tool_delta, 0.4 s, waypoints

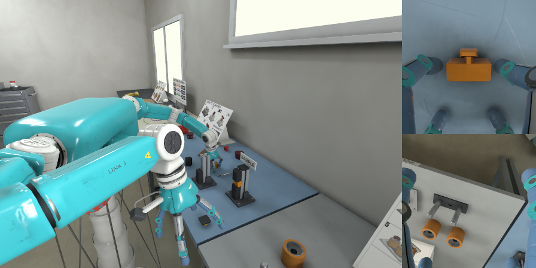R -26 361 337, 24 97 -5, 8 3 100, 126, tips 0 -73 123, 72 0 123, 0 72 123, -72 0 123. L 68 629 1051, 10 98 16, 98 -13 16, 70, tips 0 42 123, 43 0 124, 0 -42 123, -41 0 123. Base. Camera 1450, 0 37 93, 100 0 0

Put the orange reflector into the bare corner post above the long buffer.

R499500500 L500500500500500501475t500490499i489500499m500512499r510500499 B500500500
